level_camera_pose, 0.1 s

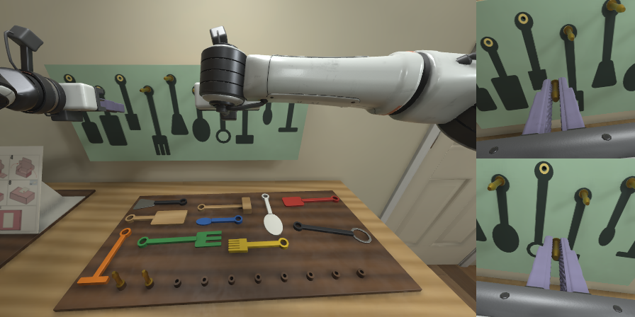R -20 79 482, 0 30 95, 100 0 1, 11. L -354 78 476, -1 29 96, 100 -1 1, 11. Base. Head -1 27. Camera 491, 0 45 89, 100 0 0
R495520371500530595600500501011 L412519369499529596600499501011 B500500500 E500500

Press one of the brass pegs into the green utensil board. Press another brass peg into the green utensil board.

R491511379499514599600501501000 L406511377499513599600500502000
